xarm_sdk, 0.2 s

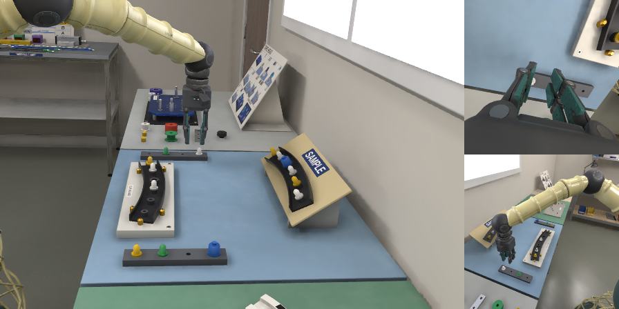R 729 300 945, -1 -1 -100, -95 -30 1, 30. Camera 1125 -989 1391, -20 92 -35, 97 23 6
arm.set_servo_cartesian([728.5, 300.5, 944.6, 179.5, -0.4, -72.6])
arm.set_gripper_position(229)

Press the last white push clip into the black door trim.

arm.set_servo_cartesian([729.8, 335.9, 930.3, 179.9, -0.3, -72.6])
